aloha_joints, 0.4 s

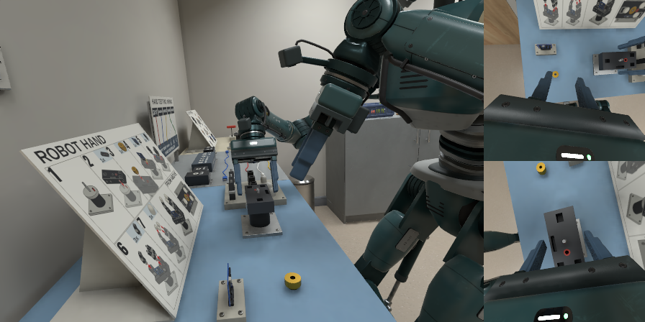R joints 49 12 -48 89 -117 88 -34, 476 37 96, 1 50 -86, 100 -1 0, 74. L joints 39 58 -26 132 -116 96 37, 424 247 198, 46 -13 -88, -27 -96 0, 46. Torso joints 386. Base. Camera 520 631 301, -2 -97 -22, -100 4 -8
[0.679, 1.018, -0.457, 2.310, -2.033, 1.675, 0.640, 0.41, 0.854, 0.216, -0.838, 1.557, -2.038, 1.540, -0.595, 0.67, 0.386, 0.000, 0.000, 0.000]

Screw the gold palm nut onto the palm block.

[0.748, 0.952, -0.606, 2.262, -2.145, 1.794, 0.926, 0.41, 0.814, 0.311, -0.782, 1.734, -2.095, 1.564, -0.349, 0.38, 0.386, 0.000, 0.000, 0.000]
